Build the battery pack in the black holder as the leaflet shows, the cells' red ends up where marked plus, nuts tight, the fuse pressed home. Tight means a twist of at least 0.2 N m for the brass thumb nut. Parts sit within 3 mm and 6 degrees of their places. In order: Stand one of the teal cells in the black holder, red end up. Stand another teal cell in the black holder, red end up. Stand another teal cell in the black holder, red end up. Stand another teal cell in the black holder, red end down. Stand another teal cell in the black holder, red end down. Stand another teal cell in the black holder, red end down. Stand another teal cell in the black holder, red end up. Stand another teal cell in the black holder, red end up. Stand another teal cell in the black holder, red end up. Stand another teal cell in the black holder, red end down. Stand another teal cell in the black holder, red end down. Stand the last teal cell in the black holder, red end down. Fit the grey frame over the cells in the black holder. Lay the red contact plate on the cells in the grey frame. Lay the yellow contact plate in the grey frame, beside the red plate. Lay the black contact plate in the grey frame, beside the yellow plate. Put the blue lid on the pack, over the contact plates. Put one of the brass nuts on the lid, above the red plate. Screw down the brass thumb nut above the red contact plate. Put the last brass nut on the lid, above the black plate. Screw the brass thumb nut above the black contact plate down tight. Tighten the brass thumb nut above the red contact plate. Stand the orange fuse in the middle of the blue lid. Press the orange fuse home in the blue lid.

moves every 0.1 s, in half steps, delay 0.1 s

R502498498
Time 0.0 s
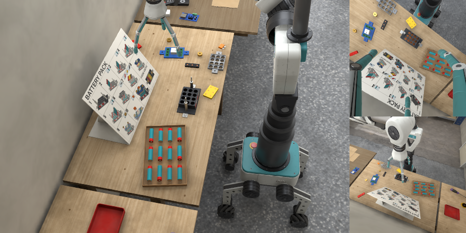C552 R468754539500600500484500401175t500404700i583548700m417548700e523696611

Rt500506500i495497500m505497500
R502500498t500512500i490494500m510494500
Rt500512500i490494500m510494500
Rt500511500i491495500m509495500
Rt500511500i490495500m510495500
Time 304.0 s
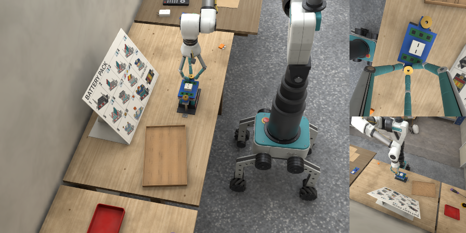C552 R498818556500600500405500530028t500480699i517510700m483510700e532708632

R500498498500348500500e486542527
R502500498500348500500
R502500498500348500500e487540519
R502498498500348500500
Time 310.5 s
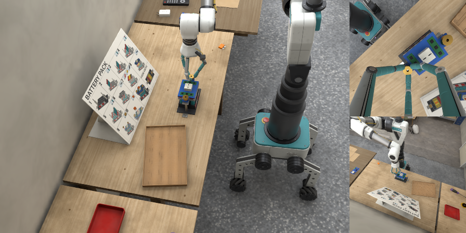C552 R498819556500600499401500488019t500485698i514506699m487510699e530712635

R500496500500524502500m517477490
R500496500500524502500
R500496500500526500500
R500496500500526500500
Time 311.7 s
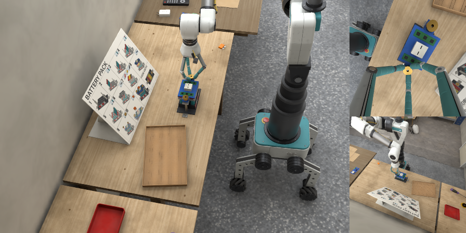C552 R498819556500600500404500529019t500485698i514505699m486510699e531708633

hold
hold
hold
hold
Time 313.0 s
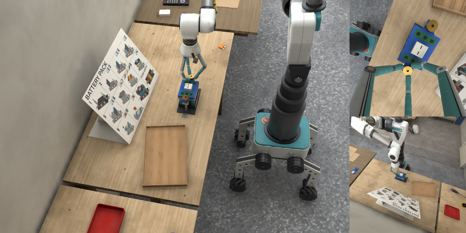C552 R498819556500600499404500527028t500480699i518508700m482512700e531709633

hold
R502492498500498500500t500499501
R502472496500492500500t500499500
R499458490500476500500t500501500i498500500m501499500
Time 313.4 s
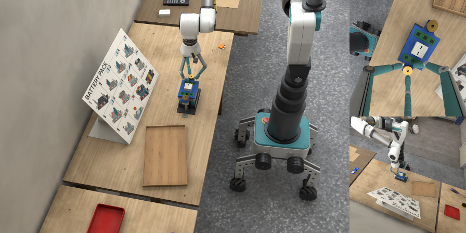C552 R498818556500600499404500527034t500477700i521511700m480512700e531709633

R498464480500444502500e498504498
R496480470500412502500e487522489
R495492462502388502500e479538484
R491496457502374500500e474548478
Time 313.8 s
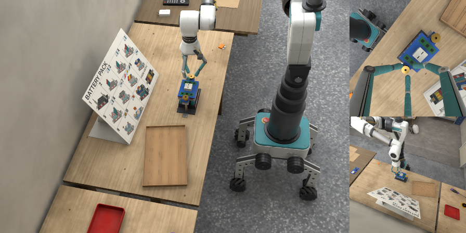C552 R497813553500600499400500494031t500478700i519511700m481511700e531709633

R491498455500366500500e474552480
R493500454500364500500e476550476
R493500454500362502500e480546477
R493498454500362502500e480546471
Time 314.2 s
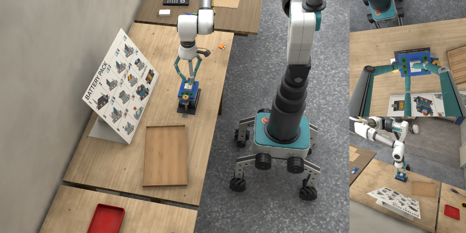C552 R495813547500600499424500435031t500478700i519511700m481511700e527717630

R492498452500362502500e482544469
R490498453500362500500e483544467
R491500455500362500500e485542465
R491500455500362500500e487540463
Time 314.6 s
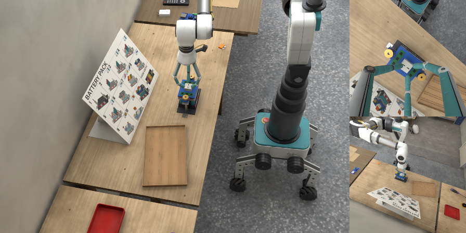C552 R494813538500600499501499400031t500478700i519511700m481511700e524723625

R491500455500362502500e489536459
R493498454500364502500e491534459
R493498456500368502500e493530458
R493500458500380500500
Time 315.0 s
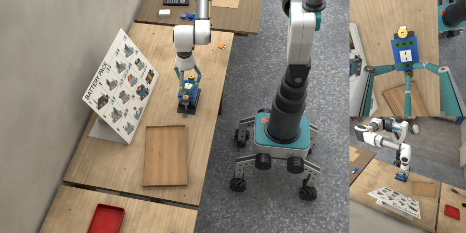C552 R492813531501600500570499429031t500478700i519511700m481511700e523729619

R493506466500402500500
R496516474500426500500
R499526484500454502500
R501532492
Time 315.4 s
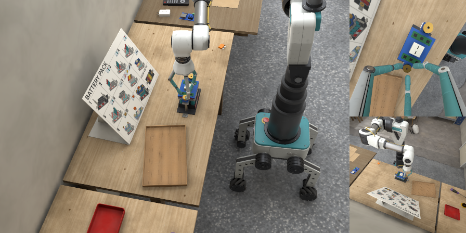C552 R491815526501600500597499474031t500478700i519511700m481511700e522734613

hold
R502514498
hold
R502500500500500500500
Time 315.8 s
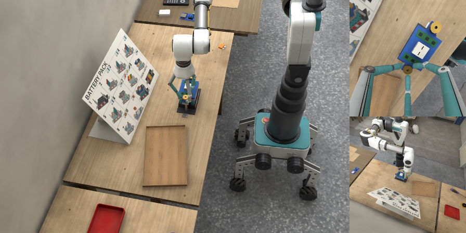C552 R491819526500600500598500481031t500478700i519511700m481511700e521737612

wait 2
R502498498
Rt500504500i497498500m504498500
R502498498500502500500t500505500i496497500m504497500
R502498498500504500500t500506500i496497500m504497500
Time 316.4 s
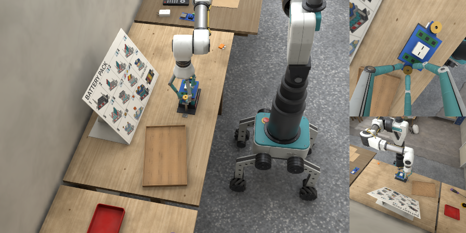C552 R491819526500600500598500481027t500481700i517510700m483510700e521737612

R502498500500506500500t500505500i495497500m504497500
R502498500500510500500t500502499i498499499m502499499
R502500500500518500500t500508497i489494496m510494496e502492502
R502500500500530500500t500515494i481489492m519489492
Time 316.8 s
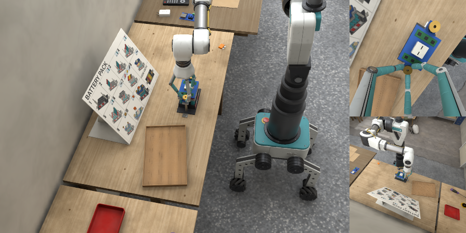C552 R491819526500600500597500477022t500483700i515509700m485509700e521737612

R502498500500546502500t500518494i478488491m522487491
R502498498500558502500t500512496i484491494m515489494
R502498500500566500500t500512496m514488494
R502498500500570500500t500514495i480491492m515485492
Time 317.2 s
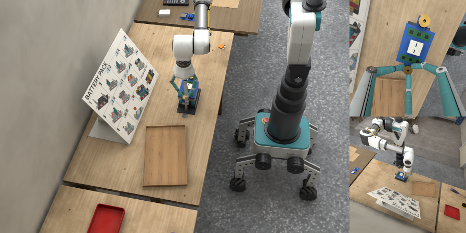C552 R491819526500600500588500453020t500484699i515507699m488510699e521735612

R502498500500570500500t500517494i477491491m517483491e502490498
R502498500500570500500t500518494i475491490m518482491
R502496500500570500500
R502496500500572500500m517481491e504484498
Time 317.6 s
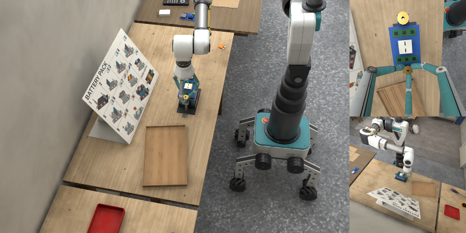C552 R490819526500600500564500423019t500485699i515507699m488510699e522734612

R502498500500572500500t500517494
R502498500500572500500
R502498500500572500500i475491490m516480491
R502496500500572500500
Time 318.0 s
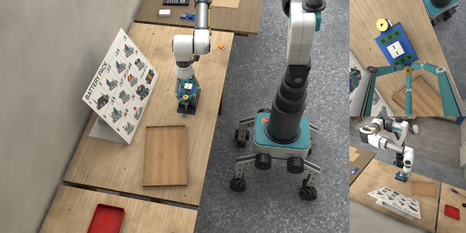C552 R490819526500600500528500404019t500485699i515507699m488510699e522732612

R502496500500572500500e504486494
R502496500500568500500i475492490m516479491
R504496500500554500500
R504498500500540500500i474493490m515478491
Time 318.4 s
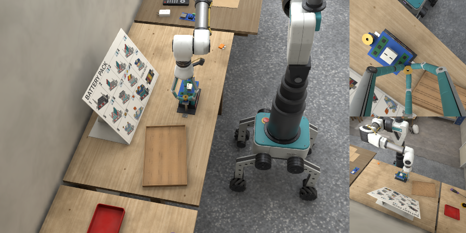C552 R490819526500600500490500401019t500485699i515507699m488510699e523730611

R504498500500530500500
R504496500500526500500
R502496500500524500500m515477490
R502496500500524500500
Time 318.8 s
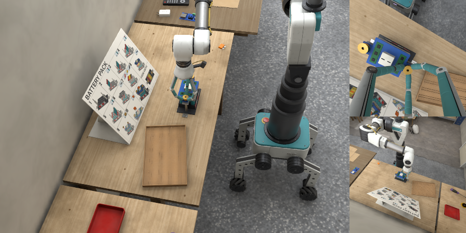C552 R491819526500600500473500404019t500484699i514507699m488510699e523729611

R502496500500524500500
R502496500500526500500
R504498500500526500500e502494498
R504498500500526500500i474493490m515476490
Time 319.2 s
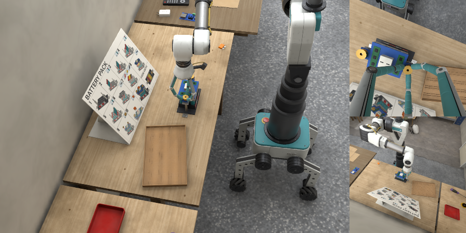C552 R490819526500600500460500408019t500484699i514507699m488509699e523728611

R504496500500524500500
R504496500500528500500
R502496500500542500500
R504496500500556500500m514475490e504488494
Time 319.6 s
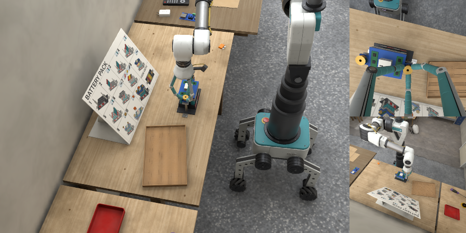C552 R490819526500600500450500414019t500484699i514508699m487509699e523727610

R504496500500566500500
R504496500500564500500
R504496500500546500500i475494491
hold
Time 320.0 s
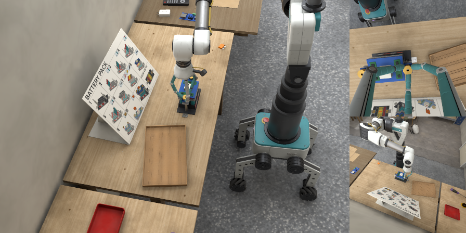C552 R490819526500600500423500437019t500484699i514508699m487509699e524725609

hold
R502498500500500500500
hold
hold
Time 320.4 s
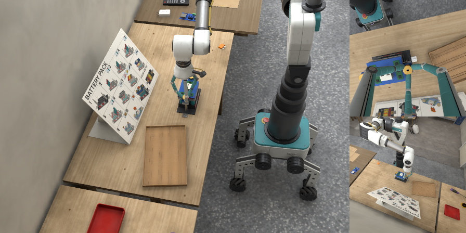C552 R490819526500600500419500441019t500484699i514508699m488509699e524725609

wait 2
Rt501517494i477492491m515479490
Rt500508498i489497497m507490497
Rt500499500i500500501m499500500
Ri501501500
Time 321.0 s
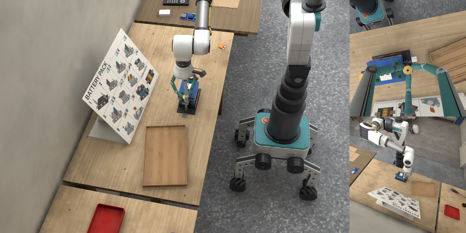C552 R490819526500600500420500440020t500484699i515508699m488510699e524725609

Rt500498500m498500500
Rt500498500i501501499m498500500
Rt500497500i502502500m497500500
Rt500496500i504502500m494501500
Ri503502500
Rt500498500i502501500m497500500
